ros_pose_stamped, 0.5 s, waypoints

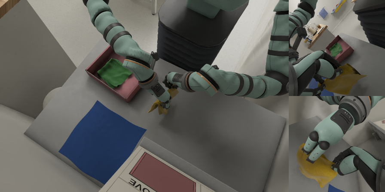R 462 87 959, 0 0 -100, 18 98 0, 0, tips 14 36 103, 18 47 104, 4 49 104. L 385 91 956, 0 0 -100, -6 100 0, 0, tips 13 -36 103, 18 -48 105, 4 -47 104. Base. Camera 674 181 1598, -28 -23 -93, -57 82 -3
right_pose: {position: {x: 0.4615, y: 0.0872, z: 0.9587}, orientation: {x: -0.093, y: -0.996, z: -0.001, w: 0.001}}
right_gripper: {position: 0.0000}
right_thumb: {thumb_x: 0.0142, thumb_y: 0.0357, thumb_z: 0.1025}
right_index: {index_x: 0.0180, index_y: 0.0474, index_z: 0.1044}
right_middle: {middle_x: 0.0038, middle_y: 0.0491, middle_z: 0.1042}
left_pose: {position: {x: 0.3854, y: 0.0910, z: 0.9563}, orientation: {x: 0.029, y: -1.000, z: 0.001, w: 0.000}}
left_gripper: {position: 0.0000}
left_thumb: {thumb_x: 0.0132, thumb_y: -0.0355, thumb_z: 0.1027}
left_index: {index_x: 0.0175, index_y: -0.0476, index_z: 0.1047}
left_middle: {middle_x: 0.0041, middle_y: -0.0475, middle_z: 0.1040}
base: {forward: 0.0000, left: 0.0000, turn_left: 0.000}

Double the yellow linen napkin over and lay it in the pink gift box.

right_pose: {position: {x: 0.4439, y: -0.1038, z: 0.9336}, orientation: {x: -0.076, y: -0.997, z: 0.000, w: 0.002}}
right_thumb: {thumb_x: 0.0146, thumb_y: 0.0474, thumb_z: 0.0975}
right_index: {index_x: 0.0171, index_y: 0.0377, index_z: 0.1004}
right_middle: {middle_x: 0.0040, middle_y: 0.0453, middle_z: 0.1027}
left_pose: {position: {x: 0.3667, y: -0.1008, z: 0.9324}, orientation: {x: 0.029, y: -1.000, z: 0.001, w: 0.000}}
left_thumb: {thumb_x: 0.0143, thumb_y: -0.0481, thumb_z: 0.0974}
left_index: {index_x: 0.0170, index_y: -0.0377, index_z: 0.1007}
left_middle: {middle_x: 0.0033, middle_y: -0.0442, middle_z: 0.1027}
